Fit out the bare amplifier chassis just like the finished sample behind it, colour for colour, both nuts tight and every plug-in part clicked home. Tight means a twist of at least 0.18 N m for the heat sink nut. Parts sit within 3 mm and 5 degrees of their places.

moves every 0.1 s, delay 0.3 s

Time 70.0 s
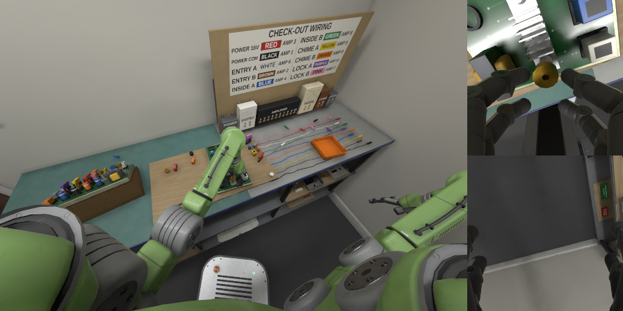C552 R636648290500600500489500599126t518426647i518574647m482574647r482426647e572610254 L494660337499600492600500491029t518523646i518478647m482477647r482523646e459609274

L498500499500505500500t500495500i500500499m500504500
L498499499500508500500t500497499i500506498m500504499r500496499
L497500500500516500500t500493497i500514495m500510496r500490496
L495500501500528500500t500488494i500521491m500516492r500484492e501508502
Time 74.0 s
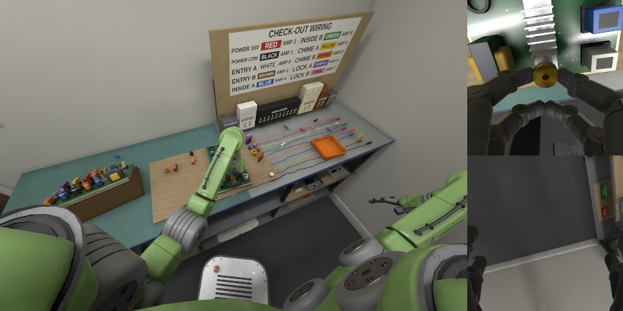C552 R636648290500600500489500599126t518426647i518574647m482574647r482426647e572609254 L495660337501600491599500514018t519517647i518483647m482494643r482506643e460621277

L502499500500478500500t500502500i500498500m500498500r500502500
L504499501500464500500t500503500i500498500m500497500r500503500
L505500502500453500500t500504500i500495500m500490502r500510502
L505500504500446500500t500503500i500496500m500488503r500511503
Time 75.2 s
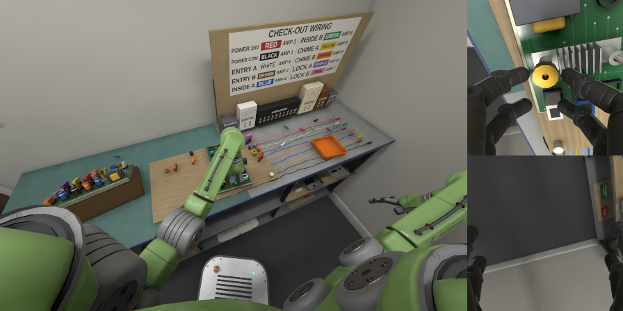C552 R636648290500600500489500599126t518426647i518574647m482574647r482426647e572609254 L498660343508600502469501595031t519523647i518476647m482478647r482522647e459615274

L491500503500443500500e501500500
L491499501500443500500e501500500
L491499499500443500500e501500501
L491499497500444500500e501499501
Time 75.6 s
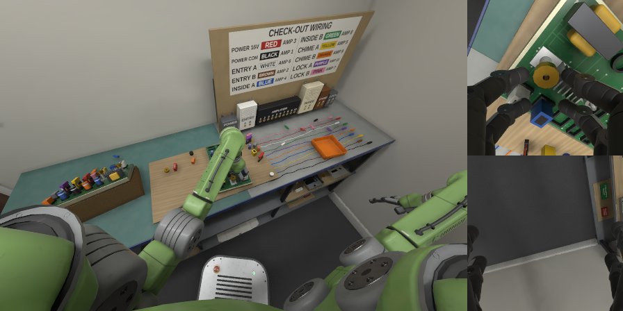C552 R636647290500600500489500599126t518426647i518574647m482574647r482426647e572609254 L496660345503600508408500538031t519523647i518476647m482478647r482523647e459614273

L492500496500444500500e501498501
L493499495500443500500e501498502
L494499493500442500500e501499502
L495500492500443500500e501498502
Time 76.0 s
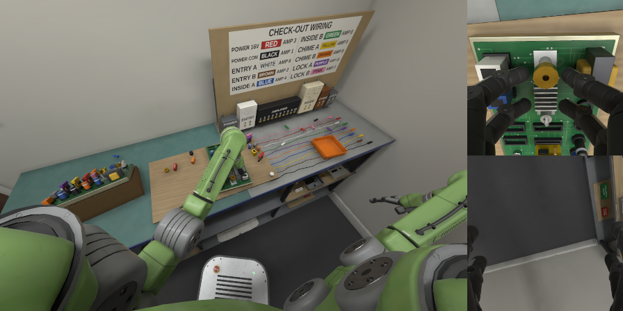C552 R636647290500600500489500599126t518426647i518574647m482574647r482426647e572609254 L492659345496600507411500455031t519523647i518476647m482478647r482523647e459613274

L496500492500443500500e501497502
Re500501500 L498499491500443500500e501495502
L500499491500443500500e501497502
L502500491500443500500
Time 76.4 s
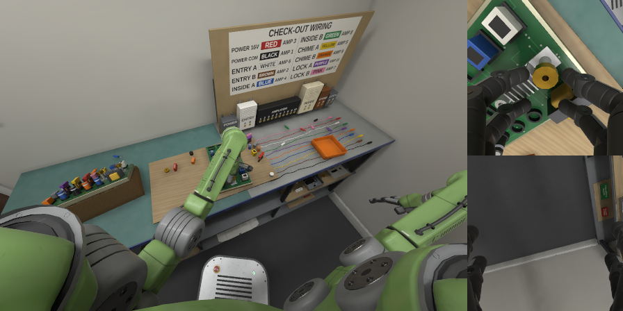C552 R636648290500600500489500599126t518426647i518574647m482574647r482426647e572609254 L490660342492600502477500403031t519523647i518476647m482478647r482523647e460613274

L503500492500443500500e500497502
L505499494500443500500e500501502
L506499495500443500500e500498501
L506499497500447499500e499497500
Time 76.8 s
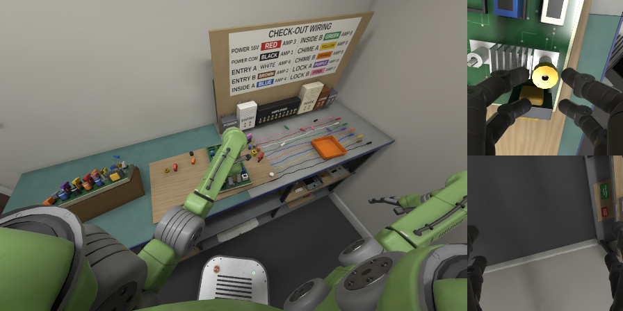C552 R636648290500600500489500599126t518426647i518574647m482574647r482426647e572610254 L491660339493600495560500420031t519523647i518476647m482478647r482523647e460611274

L503500498500467499500
L500499499500488500500
L499499499
hold
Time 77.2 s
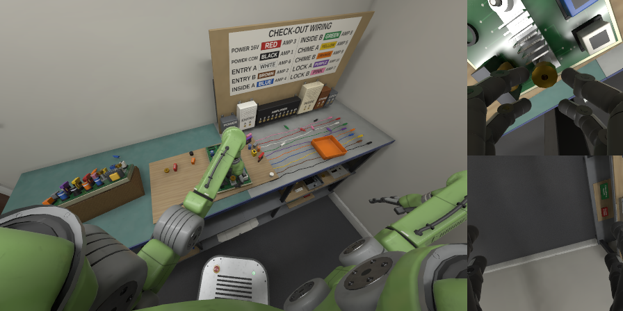C552 R636648290500600500489500599126t518426647i518574647m482574647r482426647e572610254 L493660337499600491599500487031t519523647i518476647m482478647r482523647e459610274

hold
hold
hold
hold
hold
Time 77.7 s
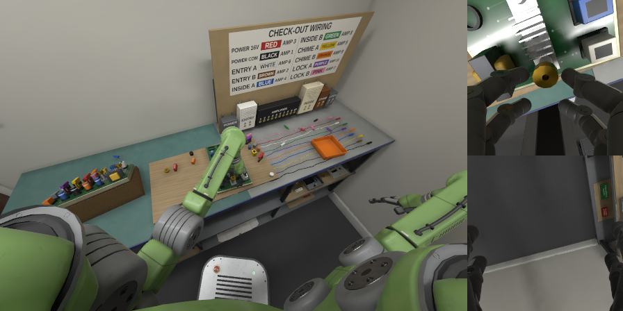C552 R636648290500600500489500599126t518426647i518574647m482574647r482426647e572610254 L494660337499600491600500491031t519523647i518476647m482478647r482523647e459610274

L498499498500501500500t500494500i500506500m500505500r500495500
L498499498500502500500
L498500499500503500500t500494500i500506500m500505500r500495500
L498500499500503500500t500500499i500506499m500505500r500495500
L498500499500506500500t500495499i500506498m500504499r500496499
L497500500500511500500t500490496i500513495m500511496r500490496
L496499500500522500500t500484495i500519492m500516493r500484493
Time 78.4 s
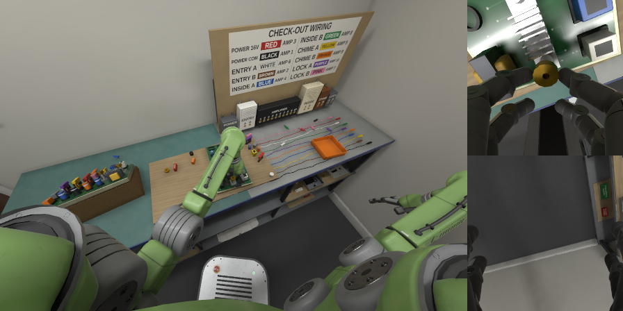C552 R636648290500600500489500599126t518426647i518574647m482574647r482426647e572610254 L493660337499600491599500488022t519519647i518481648m482482647r482518647e459610274

L495499501500533500500t500484494i500521491m500515493r500485493
L494499503500544500500t500483493i500522491m500511495r500489495
L493499505500552499500t500484494m500508496
L494499506500556499500r500492497
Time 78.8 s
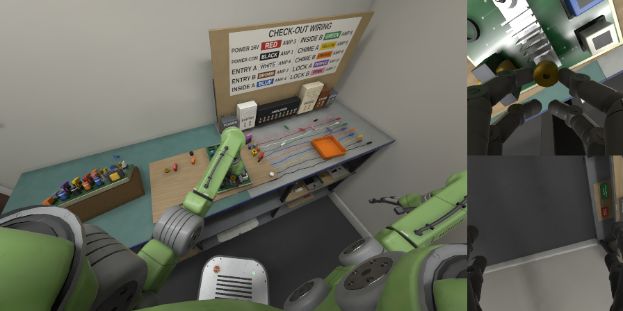C552 R636648290500600500489500599126t518426647i518574647m482574647r482426647e572610254 L492660337497600492593500463020t519518647i518482647m482494643r482507642e460612275

L496499507501557500500e501506500
L498499507501557500500e500503499
L500499507500557500500e500504500
Re500500500 L502499507500558500500e501508501
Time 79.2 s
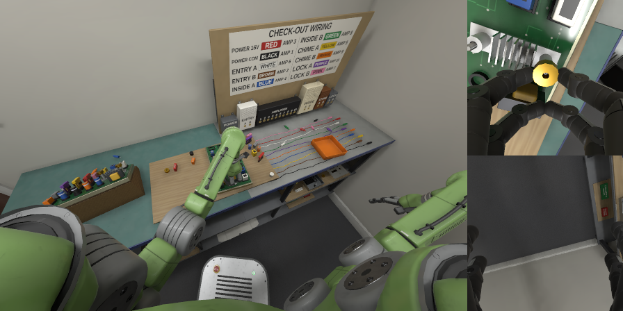C552 R636648290500600500489500599126t518426647i518574647m482574647r482426647e572610254 L490660339492600496539499408019t519517647i518482647m482494642r482506642e460615275

L503499506500558500500
L505499505500557499500
L506500503500557499500
L507499502500557500500
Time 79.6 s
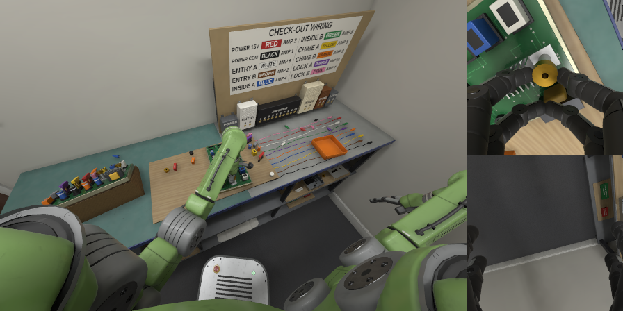C552 R636647290500600500489500599126t518426647i518574647m482574647r482426647e572608254 L490659343492600504454500411019t519517647i518482647m482494642r482506643e460617275

L507499500500557500500
L507500498500558499500
L507500498500557499500
L507499496500557500500e500501502
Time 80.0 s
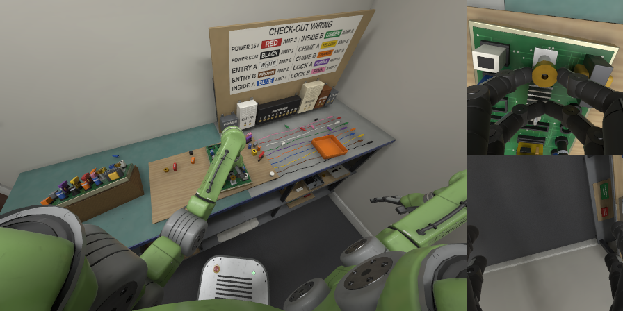C552 R636647290500600500489500599126t518426647i518574647m482574647r482426647e572608254 L493659345498600508403500477019t519517647i518482647m482494642r482506643e461623276

L506499494500557500500t500486494i500521491m500507497r500493497e500496500
L505500493500557500500e499496501
L504500492500557500500
L502499491500557500500
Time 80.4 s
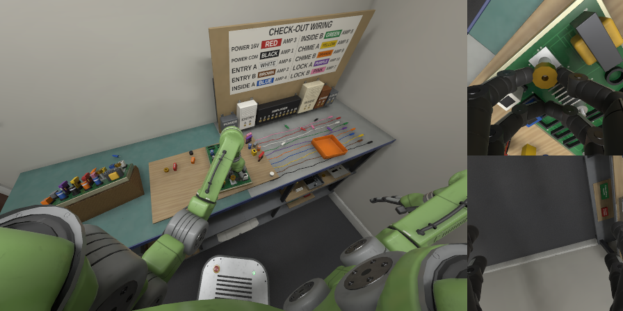C552 R636647290500600500489500599126t518426647i518574647m482574647r482426647e572609254 L496659345505600507420500560018t519517647i518483647m482494642r482506643e460625276

L500499490500557499500
L498499491500557499500
L496500491500557500500t499484494i500521491m500508496r500492496
L495499491500556500500
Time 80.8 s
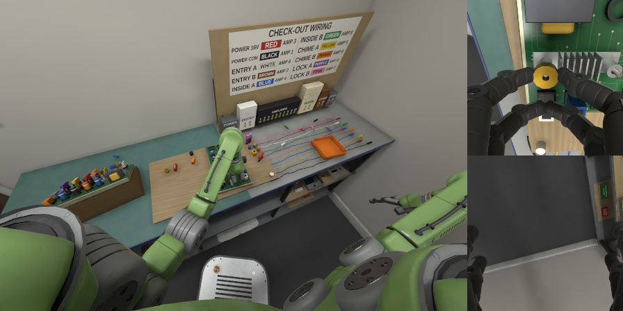C552 R636648290500600500489500599126t518426647i518574647m482574647r482426647e572609254 L498660341508600500494500600018t519518647i518483647m482494643r482506643e460626277

L494499492500556500500
L492500494500557500500
L492500495500553500500
L494499497500533500500
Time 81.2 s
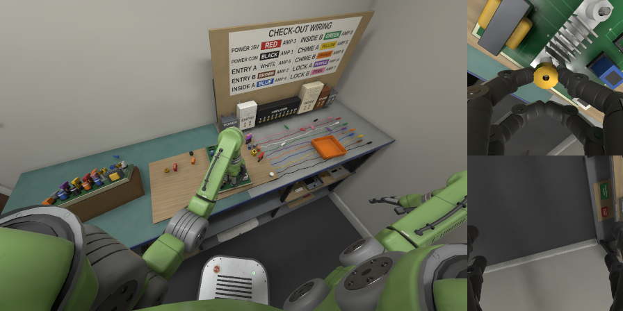C552 R636648290500600500489500599126t518426647i518574647m482574647r482426647e571609254 L497660338506600494573500569018t519518647i518483647m482494643r482506642e460623277

L497499498500511500500
hold
hold
L499499499500498500500t500492497i500511496m500504498r500496498
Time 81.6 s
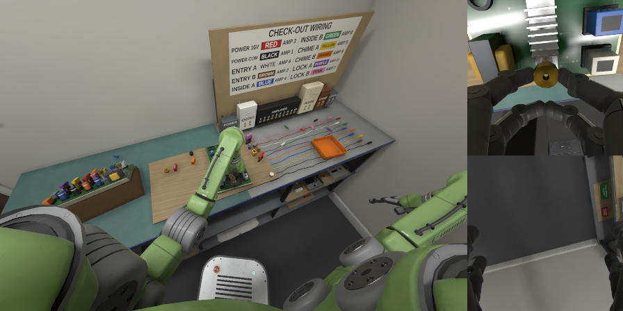C552 R636648290500600500489500599126t518426647i518574647m482574647r482426647e571609254 L494660337501600491599500513018t519518647i518483647m482494643r482506642e460620276

L499499499500497500500t500499500i500501500m500501500r500499500
L500499499500494500500t500501500i500499500m500499500r500501500
L500500499500489500500t500501500i500499500m500498500r500502500
L502500500500477500500t500502500i500498500m500498500r500502500
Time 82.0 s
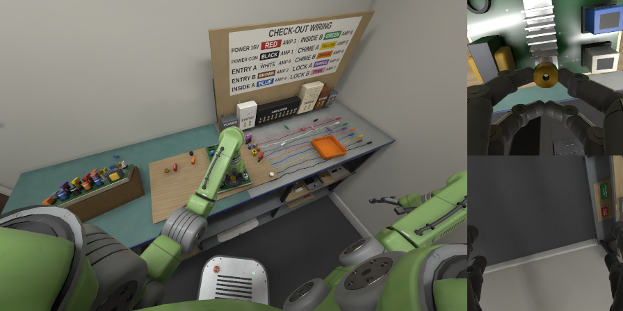C552 R636648290500600500489500599126t518426647i518574647m482574647r482426647e572609254 L494660337502600491599500515020t519518647i518483647m482494643r482506643e460620276

L504500501500464500500t500502500i500498500m500497500r500503500
L505499502500453500500t500505499i500495499m500490502r500510502
L505499504500446500500t500504499m500488503r500511503
L503500506500444500500t500501500i500498500m500489503r500510503
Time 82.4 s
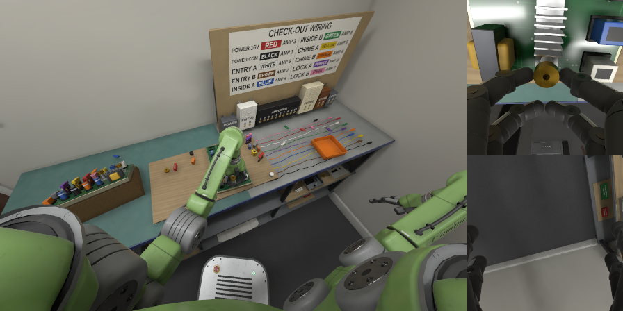C552 R636648290500600500489500599126t518426647i518574647m482574647r482426647e572609254 L496660337504600492588500547025t519521648i518480647m482491643r482509643e460620276

L502499507501443500500t500499500m500493502r500507502
L501499507501443500500
L499499507500444500500
L497500506500444500500m500499500
